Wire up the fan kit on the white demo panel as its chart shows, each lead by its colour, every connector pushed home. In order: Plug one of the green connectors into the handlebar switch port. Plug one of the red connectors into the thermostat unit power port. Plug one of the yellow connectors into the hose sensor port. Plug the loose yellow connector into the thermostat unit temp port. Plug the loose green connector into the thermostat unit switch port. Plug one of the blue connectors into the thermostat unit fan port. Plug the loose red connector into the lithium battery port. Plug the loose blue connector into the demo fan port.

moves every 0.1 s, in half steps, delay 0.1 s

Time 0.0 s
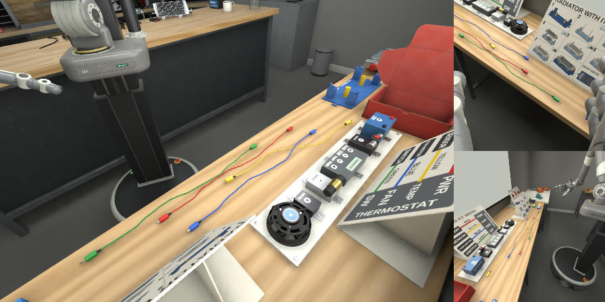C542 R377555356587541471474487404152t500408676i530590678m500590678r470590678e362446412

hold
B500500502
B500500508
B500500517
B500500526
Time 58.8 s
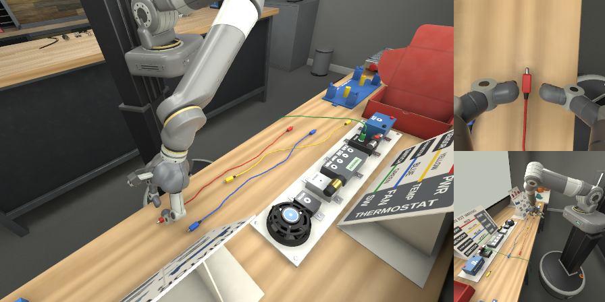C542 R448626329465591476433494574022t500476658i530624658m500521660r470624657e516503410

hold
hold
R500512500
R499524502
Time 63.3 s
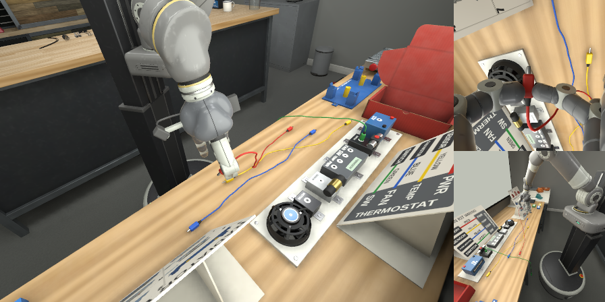C542 R500587332527596489472518594007t500483657i530601674m500513660r470595677e502469421

R599482525506516466500
R599488530506516466500
R598494532506516466500
R600500533506516466500
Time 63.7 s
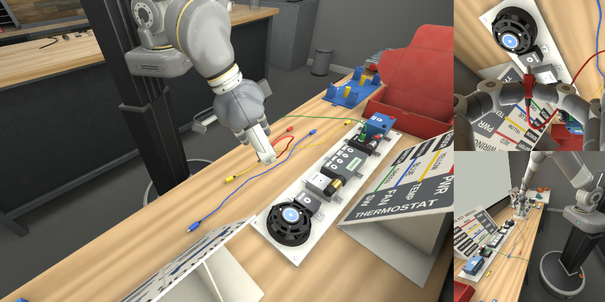C542 R523584338549587489489519598007t500483657i530601674m500513660r470595677e501467425

R599508534506518466500
R596516538506518466500
R593524543506516466500
R592532542506516466500
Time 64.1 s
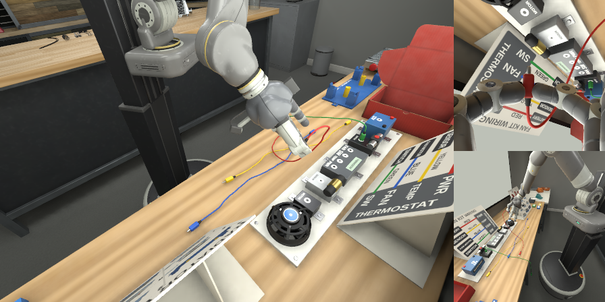C542 R545587346567573485507514599007t500483657i530601674m500513660r470595677e504468428

R588542544506518466500e540542511
R585548545504518467500e548554513
R581556547504518467500e550564510
R573562545504516470500e551572508
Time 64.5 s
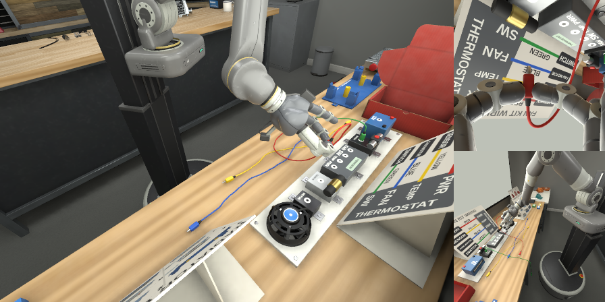C542 R565597356580555478523506597007t500483657i530601674m500513660r470595677e514479430

R559564538504514474500e547574508
R546560533504512479500e539570505
R528550524502508485500e528558503
R515538514501504491500
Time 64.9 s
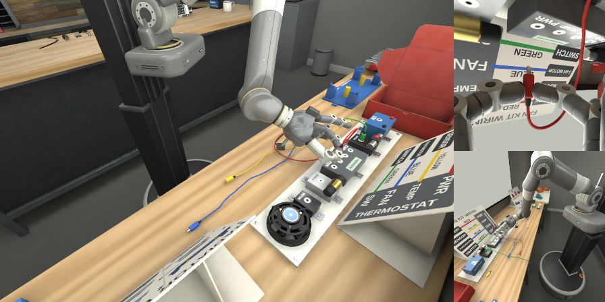C542 R576609362586543472531499595007t500483657i530601674m500513660r470595677e522494431

R506522506t500507497m500488493r500499500
Rt500504498i500506496m500492496
Rt500503499m500493497
hold
R500502500t500504498i500507496m500492496r500502499
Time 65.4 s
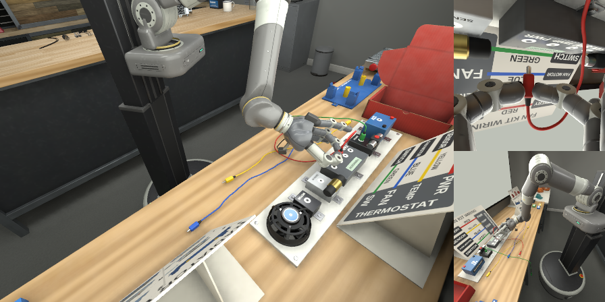C542 R576612363587541472532498595008t500482658i530602674m500513661r470594677e524497431

R500510500t500507496m500488493
R500518500
R500522500500502500500t500508496m500487493
R498522499r500499500
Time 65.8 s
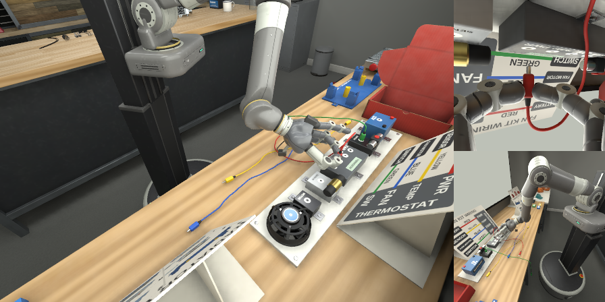C542 R577615363586541471532498595007t500483657i530606671m500513660r470595676e524500430

R497518501
R500512500
R500512500
R500512500
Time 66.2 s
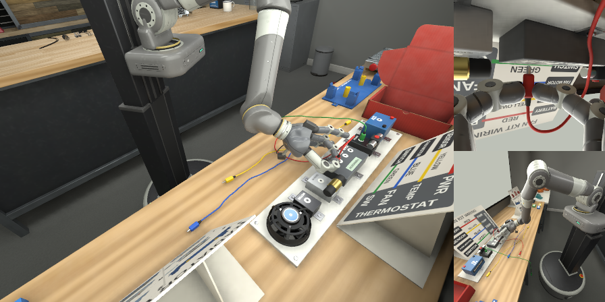C542 R576618363586541471533498594007t500483657i530607671m500513660r470594676e525503429

R498510499
R500510500t500508496i500501499m500486492
Rt500510495m500483491r500501500
R500506500t500511494m500481489
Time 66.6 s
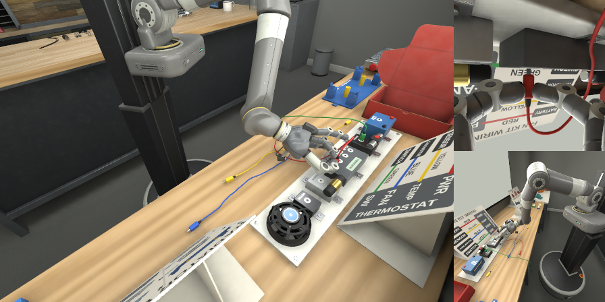C542 R576620363586541471533498594007t500483657i530605672m500513660r470594676e525504428

Rt500512494m500479488
Rt500514493m500477486
Rt500515492m500475484
R500510500
